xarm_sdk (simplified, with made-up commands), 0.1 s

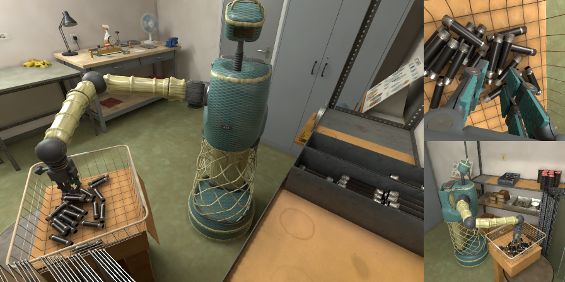R 703 -564 879, -14 -17 -98, -96 -22 17, 30. Base. Camera 1150 143 1587, -79 -18 -58, -26 96 6
arm.set_servo_cartesian([703.2, -563.6, 879.4, 170.0, -7.5, -76.0])
arm.set_gripper_position(229)
base.move(0.0, 0.0, 0.0)

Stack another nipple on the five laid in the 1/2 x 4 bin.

arm.set_servo_cartesian([708.3, -562.9, 848.6, 164.2, -2.6, -75.5])
